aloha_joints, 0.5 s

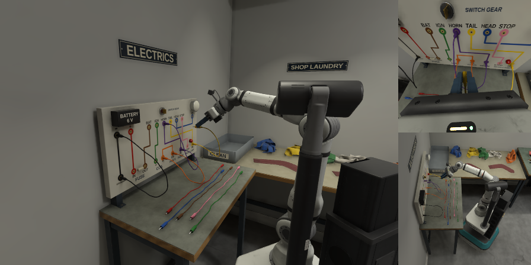R joints -16 -10 93 31 55 -42, 491 225 302, 51 59 -63, 76 -65 1, 10. Torso joints 231. Base. Camera -420 597 492, 90 -37 -23, -38 -93 0
[-0.287, -0.173, 1.626, 0.540, 0.961, -0.727, 0.10, 0.231, 0.000, 0.000, 0.000]

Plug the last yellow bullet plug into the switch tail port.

[-0.452, 0.029, 1.428, 0.231, 0.812, -0.301, 0.00, 0.231, 0.000, 0.000, 0.000]
